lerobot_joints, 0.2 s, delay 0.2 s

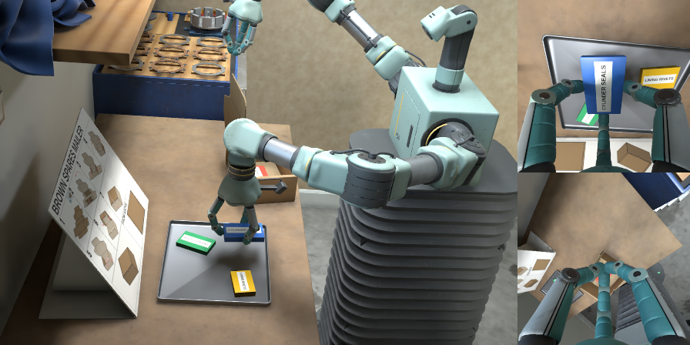R joints 128 36 -99 80 -111 119 -8, 554 -229 1160, 26 6 -96, -95 -19 -26, 0, tips 0 -6 146, 7 5 147, -7 5 147. L joints 107 44 -106 89 -111 104 133, 541 285 924, 0 0 -100, -55 84 0, 58, tips 0 38 146, 33 -19 146, -31 -18 146. Torso joints 272. Base. Camera 618 1448 1787, -8 -85 -52, -100 5 8
{"right_j1.pos": 128.1, "right_j2.pos": 36.4, "right_j3.pos": -98.5, "right_j4.pos": 79.7, "right_j5.pos": -110.5, "right_j6.pos": 118.5, "right_j7.pos": -7.6, "right_grip.pos": 0, "right_thumb_x.pos": 0.0, "right_thumb_y.pos": -5.8, "right_thumb_z.pos": 146.3, "right_index_x.pos": 7.0, "right_index_y.pos": 4.9, "right_index_z.pos": 146.9, "right_middle_x.pos": -7.3, "right_middle_y.pos": 5.0, "right_middle_z.pos": 146.6, "left_j1.pos": 107.4, "left_j2.pos": 44.3, "left_j3.pos": -106.1, "left_j4.pos": 88.9, "left_j5.pos": -110.5, "left_j6.pos": 104.4, "left_j7.pos": 133.0, "left_grip.pos": 41, "left_thumb_x.pos": 0.0, "left_thumb_y.pos": 38.0, "left_thumb_z.pos": 146.2, "left_index_x.pos": 32.8, "left_index_y.pos": -19.5, "left_index_z.pos": 146.3, "left_middle_x.pos": -30.9, "left_middle_y.pos": -17.7, "left_middle_z.pos": 145.8, "t1.pos": 272.2, "forward.pos": 0.0, "left.pos": 0.0, "turn_left.pos": 0.0}

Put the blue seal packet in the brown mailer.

{"right_j1.pos": 128.1, "right_j2.pos": 36.5, "right_j3.pos": -98.5, "right_j4.pos": 79.9, "right_j5.pos": -110.5, "right_j6.pos": 118.5, "right_j7.pos": -7.6, "right_grip.pos": 0, "right_thumb_x.pos": 0.0, "right_thumb_y.pos": -2.4, "right_thumb_z.pos": 144.4, "right_index_x.pos": 2.9, "right_index_y.pos": 2.8, "right_index_z.pos": 144.9, "right_middle_x.pos": -3.2, "right_middle_y.pos": 3.7, "right_middle_z.pos": 144.6, "left_j1.pos": 112.3, "left_j2.pos": 44.1, "left_j3.pos": -105.8, "left_j4.pos": 95.2, "left_j5.pos": -108.6, "left_j6.pos": 107.6, "left_j7.pos": 124.3, "left_grip.pos": 31, "left_thumb_x.pos": 0.0, "left_thumb_y.pos": 29.7, "left_thumb_z.pos": 144.6, "left_index_x.pos": 23.8, "left_index_y.pos": -11.5, "left_index_z.pos": 143.3, "left_middle_x.pos": -23.0, "left_middle_y.pos": -12.9, "left_middle_z.pos": 143.8, "t1.pos": 272.2, "forward.pos": 0.0, "left.pos": -0.1, "turn_left.pos": 0.0}
